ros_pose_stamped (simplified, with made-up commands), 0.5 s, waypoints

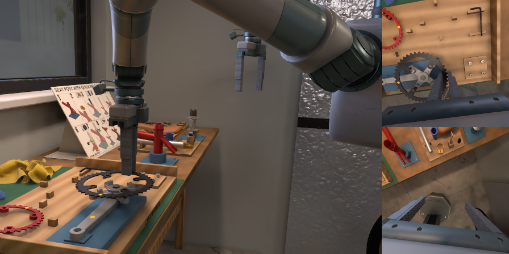R 510 -113 1087, 0 0 -100, 0 -100 0, 128. L 471 475 899, 0 0 -100, 52 -86 0, 17. Camera -173 958 1158, 66 -73 -18, -73 -68 4
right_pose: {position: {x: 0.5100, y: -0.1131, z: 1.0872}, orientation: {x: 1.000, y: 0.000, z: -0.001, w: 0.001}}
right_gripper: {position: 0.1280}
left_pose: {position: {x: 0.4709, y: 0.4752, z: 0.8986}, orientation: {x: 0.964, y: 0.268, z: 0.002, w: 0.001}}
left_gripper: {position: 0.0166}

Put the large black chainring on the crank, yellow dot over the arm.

right_pose: {position: {x: 0.5099, y: -0.1130, z: 1.0873}, orientation: {x: 1.000, y: -0.001, z: -0.001, w: 0.001}}
left_pose: {position: {x: 0.4716, y: 0.4744, z: 0.8933}, orientation: {x: 0.964, y: 0.267, z: 0.001, w: 0.000}}
left_gripper: {position: 0.0000}
